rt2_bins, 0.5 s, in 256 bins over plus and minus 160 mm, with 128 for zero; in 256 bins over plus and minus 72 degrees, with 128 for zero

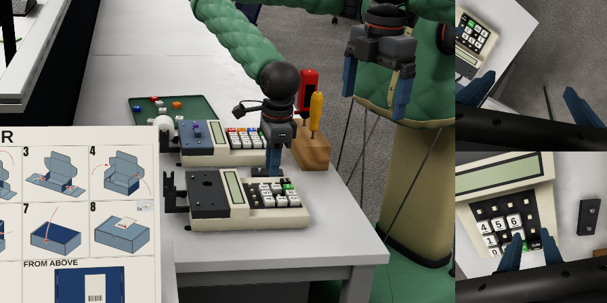R 686 177 86, 0 0 -100, -40 -92 0, 30. L 715 467 354, 0 0 -100, 0 100 0, 110. Base. Camera 1478 1146 711, -51 -74 -43, -84 55 5

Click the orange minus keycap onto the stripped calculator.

0 114 32 134 128 127 135 186 128 128 128 128 128 128 0 128 128 128
